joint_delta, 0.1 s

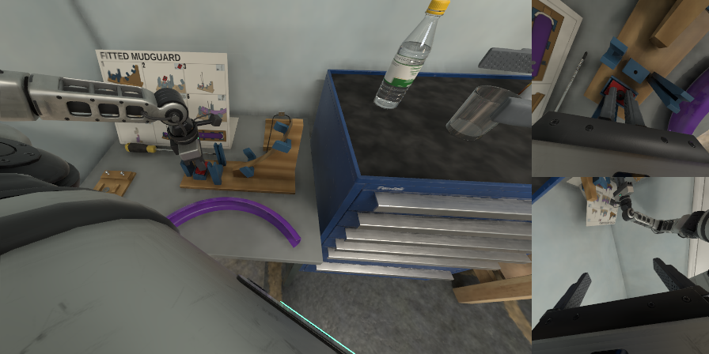R joints 42 32 -14 109 -63 73 -39, 406 -70 1163, -5 100 -7, -100 -5 -2, 110. L joints 48 89 -73 116 -106 63 -10, 331 411 817, 9 2 -100, -65 -75 -8, 15. Torso joints 397. Base. Head 31 53. Camera 103 39 1262, 51 32 -80, 52 -85 0

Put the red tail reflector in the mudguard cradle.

L494498496495495490500485 B500500500
